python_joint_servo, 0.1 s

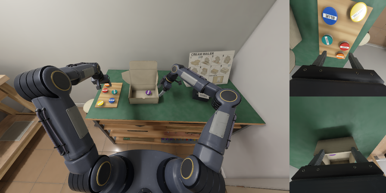R joints 23 63 59 64 -46 75 -62, 600 -100 84, -2 44 -90, -100 -1 1, 89. L joints -2 33 -16 79 -14 44 4, 608 338 122, 36 6 -93, -16 99 0, 72. Torso joints 465. Base. Camera 49 3 655, 65 2 -76, 3 -100 0
right.servo_j([0.398, 1.108, 1.037, 1.125, -0.808, 1.316, -1.081])
right.gripper.move(0.089)
left.servo_j([-0.027, 0.583, -0.271, 1.381, -0.239, 0.764, 0.067])
left.gripper.move(0.072)
torso.move(0.465)
base.move(0.000, 0.000, 0.000)

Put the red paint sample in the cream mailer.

right.servo_j([0.401, 1.113, 1.024, 1.144, -0.829, 1.288, -1.075])
right.gripper.move(0.090)
left.servo_j([0.051, 0.619, -0.253, 1.313, -0.210, 0.778, 0.000])
